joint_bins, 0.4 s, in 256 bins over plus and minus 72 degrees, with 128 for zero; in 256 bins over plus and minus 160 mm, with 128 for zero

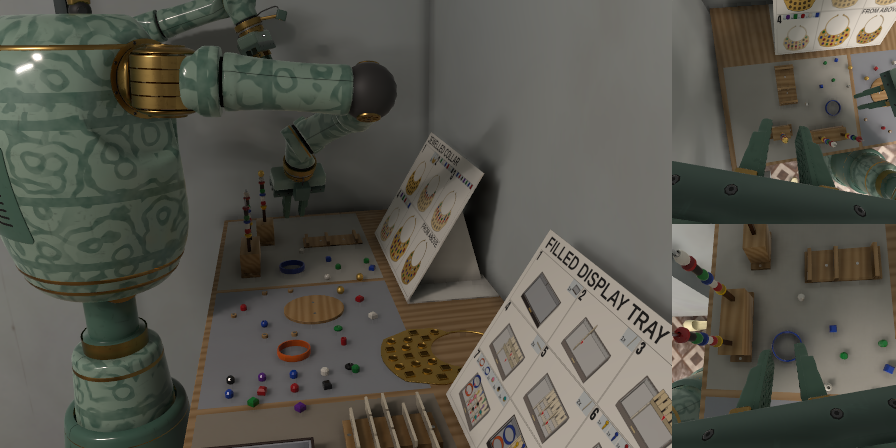R joints 88 42 -114 116 -130 45 12, 413 -85 150, 23 45 -86, 89 -46 -1, 23. L joints 100 33 -79 81 -113 100 -41, 557 124 408, 19 -34 -92, -86 -50 0, 26. Torso joints 453. Base. Camera -505 -1140 591, 67 67 -32, 70 -71 -4

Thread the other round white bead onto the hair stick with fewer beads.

120 132 116 106 158 102 88 54 128 128 128 128 128 128 128 61 129 128 128 128
